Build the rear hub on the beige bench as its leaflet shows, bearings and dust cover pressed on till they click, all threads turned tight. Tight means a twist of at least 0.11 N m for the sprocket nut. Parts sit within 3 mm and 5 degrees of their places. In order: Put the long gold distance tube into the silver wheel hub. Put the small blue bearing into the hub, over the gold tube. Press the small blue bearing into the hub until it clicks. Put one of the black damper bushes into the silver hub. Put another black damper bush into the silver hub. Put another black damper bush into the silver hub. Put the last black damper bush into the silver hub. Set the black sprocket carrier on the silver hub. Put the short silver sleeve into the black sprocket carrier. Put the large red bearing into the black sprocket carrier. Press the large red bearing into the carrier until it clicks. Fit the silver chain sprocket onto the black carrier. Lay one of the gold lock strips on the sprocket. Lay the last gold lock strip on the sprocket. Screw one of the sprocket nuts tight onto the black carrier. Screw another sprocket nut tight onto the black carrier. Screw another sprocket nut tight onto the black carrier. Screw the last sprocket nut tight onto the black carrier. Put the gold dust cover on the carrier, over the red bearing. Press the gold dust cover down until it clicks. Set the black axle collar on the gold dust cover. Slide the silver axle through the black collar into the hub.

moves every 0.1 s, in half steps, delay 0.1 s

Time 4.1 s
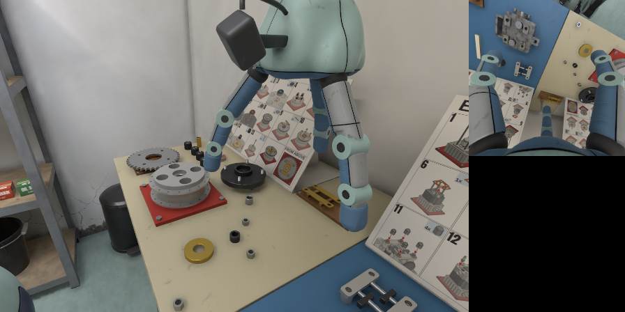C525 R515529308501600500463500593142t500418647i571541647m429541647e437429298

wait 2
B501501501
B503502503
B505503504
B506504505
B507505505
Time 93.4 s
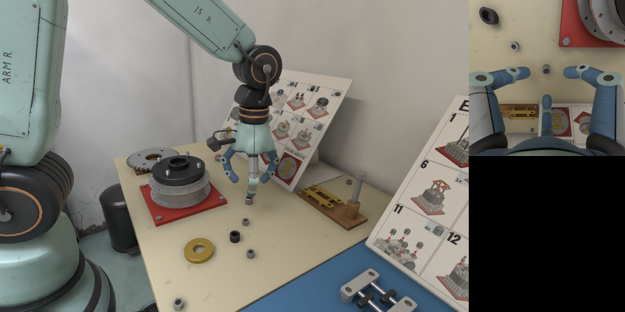C525 R510573371500600500499500600059t500462639i533519639m468519639e440466348

R500504500t500505497i491495494m508495494
R498510499t500512494i489494494m511494494
R498518499m510494495
R498524499i494496498m507496498
R500528500t500503499i496498499
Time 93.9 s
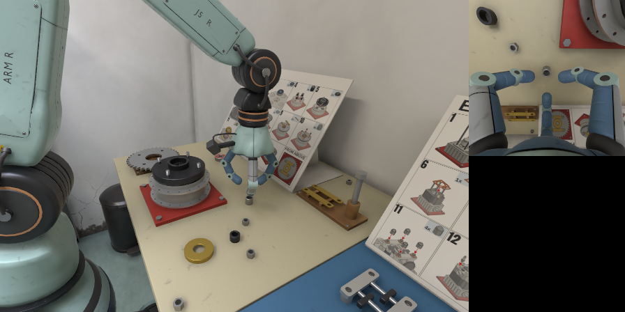C525 R509576371500600500499500600037t500473633i523513633m478513633e441466348

R500530500t500502500
R500524500t500494502i496498498m504498498
R500518500t500504497i488493493m512493493
R500512500t500504499i500500501m499500500
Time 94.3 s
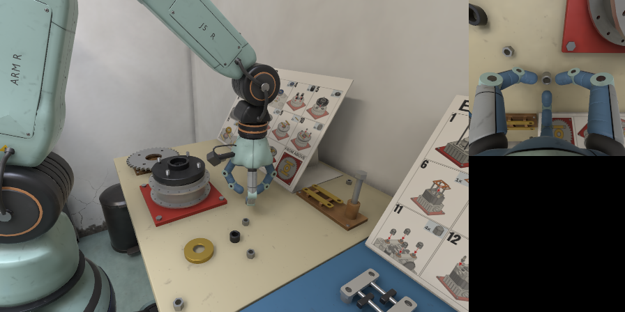C525 R509582371500600500499500600030t500472634i518511632m482510632e444467349

R500508500t500505499i503502502m496502502
hold
hold
R500500500
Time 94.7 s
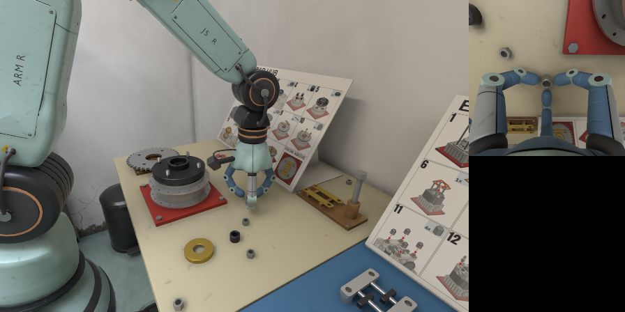C525 R509583371500600500499500600028t500478632i519511632m481511632e445467350

hold
Rt500505500i496497500m504498500
hold
Rt500505500i496497500m504498500
Rt500504500i496498500m504498500
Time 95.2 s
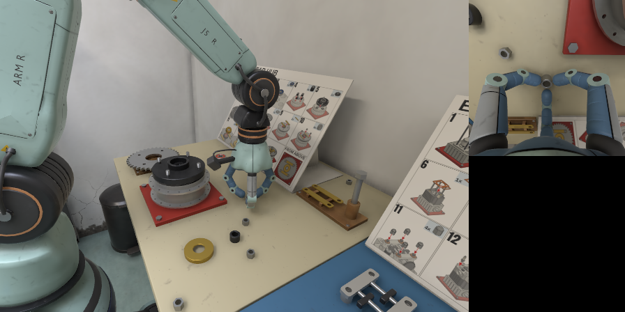C525 R509583371500600500499500600020t500482632i515509632m484509632e445468350

Rt500503500i496498500m504498500
Rt500504500i496498500m504498500
Rt500504500i496498500m504498500
Rt500500499i498499499m502499499
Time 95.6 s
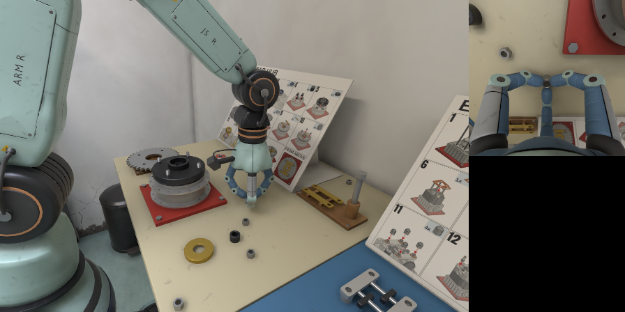C525 R509583371500600500499500600013t500486633i513507634m487508633e445467350

Rt500502497i495497496m504497496
hold
hold
hold
R500488500t500503499i495497497m505498498
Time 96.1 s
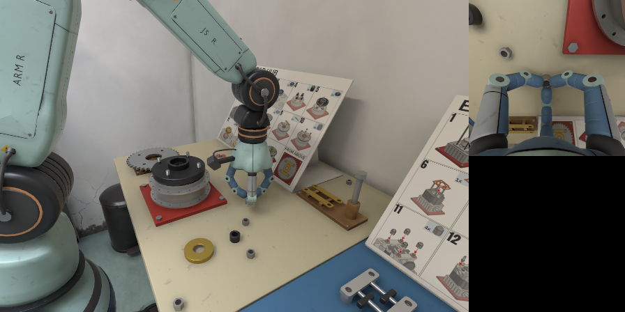C525 R509583371500600500499500600013t500485632i512507632m487507632e445467350

R500472500t500504498i495497496m506498497
R497446500i494496496
R493426502t500505497i493496495m507497495
R480412504i492496495m507496495
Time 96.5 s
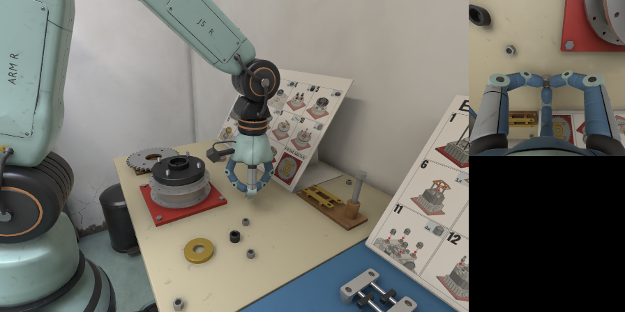C525 R509575371500600500499500600012t500485632i512507632m488507632e438465347

R466408505t500506496i492495494
R445420508
R429438512
R413462515
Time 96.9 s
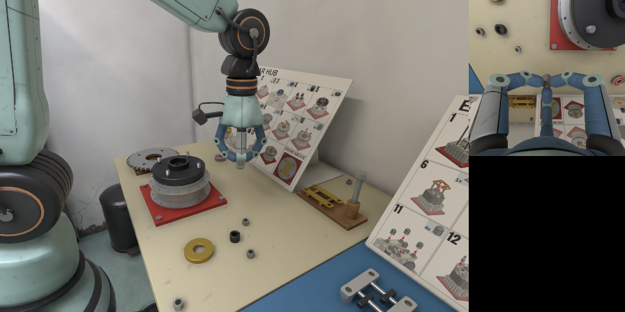C525 R500557373501600500499500600012t500485632i512507632m488507632e423462341

R405482515
R402496515
R409504514
R426510512
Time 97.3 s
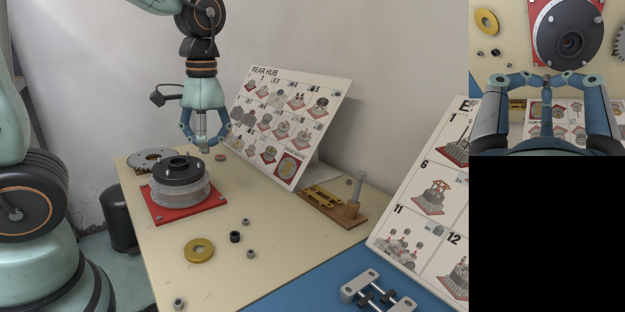C525 R480553376501600500499500600012t500485632i512507632m488507632e410462329

R444514510
R465516507
R483514504
R494508500
